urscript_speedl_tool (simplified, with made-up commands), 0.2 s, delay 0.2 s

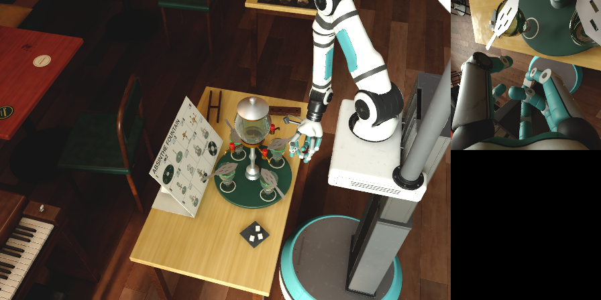R 238 1412 1098, -26 85 -46, 85 43 31, 38, tips 0 -49 147, 14 -6 147, -10 -15 113, -8 12 147, -47 -15 147. Base. Camera 1609, -4 78 62, 100 5 0

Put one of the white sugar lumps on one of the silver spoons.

speedl(in_tool([0.210, -0.014, -0.070, 0.28, 0.37, 0.74]), a=5)
rq_move(218)
set_thumb([0.000, 0.000, 0.000])
set_index([0.000, 0.000, 0.000])
set_middle([0.000, 0.000, 0.000])
set_ring([0.000, 0.000, 0.000])
set_little([0.000, 0.000, 0.000])
set_base([0.000, 0.000, 0.00])
